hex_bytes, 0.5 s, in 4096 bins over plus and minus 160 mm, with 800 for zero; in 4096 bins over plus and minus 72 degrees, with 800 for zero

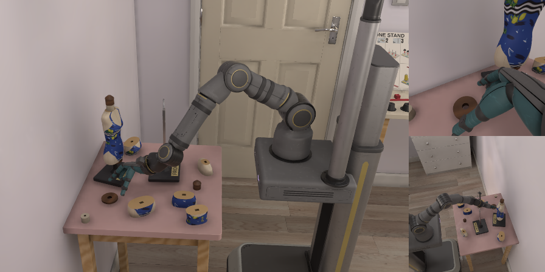R -259 832 1120, -58 71 -41, -57 1 82, 57, tips 13 -8 104, 13 86 105, 5 36 62. Base. Camera 1627, 1 50 87, 100 -3 0

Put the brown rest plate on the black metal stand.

7FB8058188088007F84C0800800800800800800800800800800800800
